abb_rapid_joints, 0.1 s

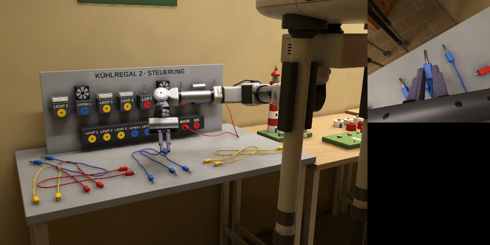R joints 20 81 -91 86 122 -91 -94, 624 280 97, -62 22 -76, 33 94 0, 14. Torso joints 676. Base. Camera -535 809 508, 86 -45 -24, -46 -89 0
MoveAbsJ [19.6,81.0,-90.6,86.1,122.0,-91.5,-93.8], vmax, fine, tool0;
g_MoveTo 13.9;
Set_torso [675.6];
Set_base [0.0,0.0,0.0];

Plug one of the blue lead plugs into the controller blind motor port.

MoveAbsJ [25.5,82.5,-89.1,90.0,123.1,-85.7,-83.1], vmax, fine, tool0;
g_MoveTo 0.0;
Set_torso [673.8];
